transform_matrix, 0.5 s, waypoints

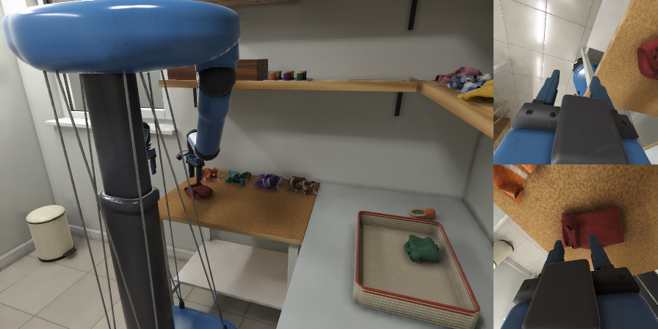R 513 140 863, 3 8 -100, -39 -92 -9, 50. L 416 360 907, 0 0 -100, 10 -99 0, 60. Base. Camera -753 -609 1460, 88 32 -35, 34 -94 -2
right matrix: 0.919 -0.393 0.031 0.513 -0.394 -0.915 0.083 0.140 -0.005 -0.088 -0.996 0.863; gripper: 0.050
left matrix: 0.995 0.100 -0.002 0.416 0.100 -0.995 -0.003 0.360 -0.002 0.003 -1.000 0.907; gripper: 0.060
base: 0.000 0.000 0.000

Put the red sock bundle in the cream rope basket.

right matrix: 0.955 -0.294 0.037 0.497 -0.297 -0.948 0.116 0.095 0.001 -0.122 -0.993 0.863; gripper: 0.066
left matrix: 0.995 0.100 -0.002 0.416 0.100 -0.995 -0.003 0.360 -0.002 0.002 -1.000 0.907
